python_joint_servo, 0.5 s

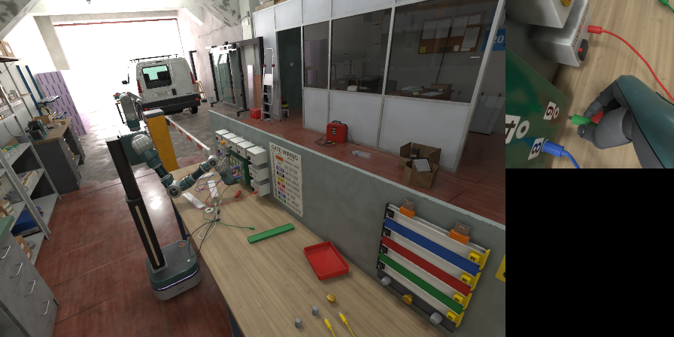R joints 15 12 21 104 0 -90 86, 555 -378 961, 58 33 -75, 1 -92 -40, 3, tips 16 34 125, 16 59 126, 7 45 62, -10 43 56, -22 41 51. Torso joints 800. Base. Camera 12 -1770 1763, 39 81 -44, 87 -48 -11
arm.servo_j([0.263, 0.215, 0.359, 1.819, 0.002, -1.568, 1.509])
arm.gripper.move(0.003)
arm.move_thumb(0.016, 0.034, 0.125)
arm.move_index(0.016, 0.059, 0.126)
arm.move_middle(0.007, 0.045, 0.062)
arm.move_ring(-0.010, 0.043, 0.056)
arm.move_little(-0.022, 0.041, 0.051)
torso.move(0.800)
base.move(0.000, 0.000, 0.000)

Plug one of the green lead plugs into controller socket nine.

arm.servo_j([0.330, 0.211, 0.324, 1.753, -0.059, -1.595, 1.548])
arm.gripper.move(0.000)
arm.move_thumb(0.017, 0.046, 0.122)
arm.move_index(0.018, 0.048, 0.122)
arm.move_ring(-0.010, 0.044, 0.055)
arm.move_little(-0.021, 0.041, 0.052)
